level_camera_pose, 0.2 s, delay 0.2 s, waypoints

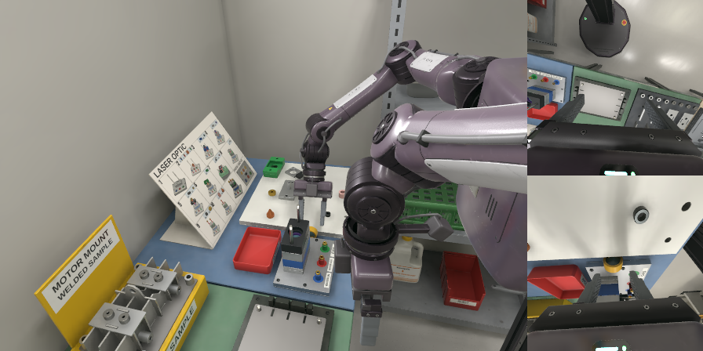R 77 735 829, -13 84 -52, 97 0 -24, 52. L 108 479 350, 0 100 0, -12 0 -99, 110. Base. Camera 782, -5 56 83, 100 9 0
R519684457487584448597500476052 L527620337500600500488500401110 B500500500

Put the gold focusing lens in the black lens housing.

R519685457483582446595500470052
